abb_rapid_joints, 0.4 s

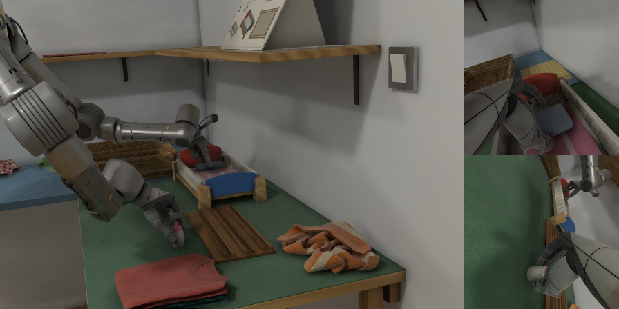R joints 25 62 -85 106 -32 -31 56, 483 -267 29, 43 -25 -87, 51 86 1, 23, tips 15 27 134, 26 66 136, 6 68 135, -11 43 65. L joints 34 8 -28 61 -18 -90 127, 723 260 77, 34 0 -94, 0 -100 0, 71, tips 11 -7 134, 26 -94 136, 7 -94 135, -11 -44 72. Torso joints 847. Base. Camera 253 -1503 517, 30 93 -22, 95 -32 -7
T_ROB_R: MoveAbsJ [25.5,62.5,-85.3,105.7,-31.5,-31.4,55.7], vmax, fine, tool0;
T_ROB_R: g_MoveTo 23.4;
T_ROB_R: Set_thumb [14.7,27.0,134.2];
T_ROB_R: Set_index [25.9,65.6,135.5];
T_ROB_R: Set_middle [6.3,67.5,135.2];
T_ROB_R: Set_ring [-10.8,43.5,64.7];
T_ROB_L: MoveAbsJ [33.7,8.4,-27.6,60.7,-18.0,-89.8,126.6], vmax, fine, tool0;
T_ROB_L: g_MoveTo 71.5;
T_ROB_L: Set_thumb [11.4,-6.6,133.8];
T_ROB_L: Set_index [26.1,-94.1,135.8];
T_ROB_L: Set_middle [7.0,-94.5,135.5];
T_ROB_L: Set_ring [-10.8,-43.6,71.5];
Set_torso [846.7];
Set_base [0.0,0.0,0.0];

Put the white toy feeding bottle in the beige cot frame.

T_ROB_R: MoveAbsJ [30.4,66.7,-87.5,114.7,-23.8,-35.5,53.0], vmax, fine, tool0;
T_ROB_R: g_MoveTo 8.4;
T_ROB_R: Set_thumb [15.8,39.9,131.4];
T_ROB_R: Set_index [24.7,58.9,133.6];
T_ROB_R: Set_middle [6.0,61.8,133.1];
T_ROB_R: Set_ring [-10.9,45.4,60.7];
T_ROB_L: MoveAbsJ [33.3,9.5,-25.3,71.0,-18.6,-97.9,121.3], vmax, fine, tool0;
T_ROB_L: g_MoveTo 71.0;
T_ROB_L: Set_thumb [11.0,-7.0,133.8];
T_ROB_L: Set_index [25.6,-95.2,135.7];
T_ROB_L: Set_middle [6.9,-94.7,135.5];
T_ROB_L: Set_ring [-10.8,-43.6,71.6];
Set_base [-0.1,0.1,0.0];
